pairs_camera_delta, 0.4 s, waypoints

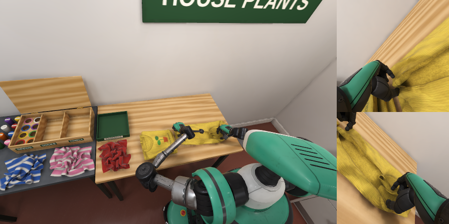R 375 171 1130, -11 61 79, -34 -77 54, 18, tips 15 24 124, 16 70 126, 6 44 74, -10 40 66, -21 39 60. L 71 149 1117, -24 58 78, 16 81 -56, 18, tips 15 -24 125, 15 -70 125, 7 -43 75, -10 -41 66, -21 -39 60. Base. Camera 971, 10 -64 -76

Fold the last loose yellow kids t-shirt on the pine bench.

R: position x=+6 y=+9 z=-16 rotation rx=-4.7 ry=-2.1 rz=-5.7 grip=+1 thumb thumb_x=+0 thumb_y=+0 thumb_z=+0 index index_x=+0 index_y=+0 index_z=+0 middle middle_x=+0 middle_y=+0 middle_z=+0 ring ring_x=+0 ring_y=+0 ring_z=+0 little little_x=+0 little_y=+0 little_z=+0 | L: position x=+9 y=+6 z=-24 rotation rx=-9.5 ry=+2.2 rz=-0.2 grip=+1 thumb thumb_x=+0 thumb_y=+0 thumb_z=+0 index index_x=+0 index_y=+0 index_z=+0 middle middle_x=+0 middle_y=+0 middle_z=+0 ring ring_x=+0 ring_y=+0 ring_z=+0 little little_x=+0 little_y=+0 little_z=+0 | base forward=+0 left=+0 turn_left=+0.0
